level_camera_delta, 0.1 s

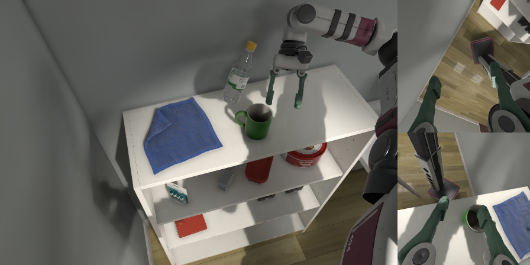R 206 602 548, -15 73 -67, -98 -3 18, 61. L -25 487 -78, 0 100 0, 43 0 90, 100. Camera 1802, -3 80 60, 100 4 0

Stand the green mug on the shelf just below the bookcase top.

R487515502496507499479 L500500500
